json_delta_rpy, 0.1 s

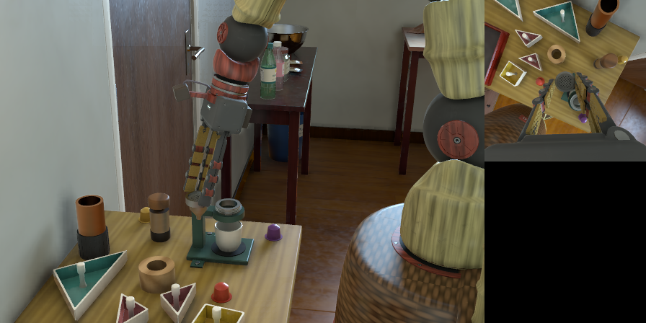R 468 -33 164, 21 17 -96, 64 -77 0, 45. Camera 24 895 646, 34 -86 -39, -93 -37 0

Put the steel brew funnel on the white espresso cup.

{"arm": {"position": {"x": -9.8, "y": -15.3, "z": 6.5}, "rotation": {"roll": -0.2, "pitch": 0.1, "yaw": -2.1}, "grip": 0.31}}
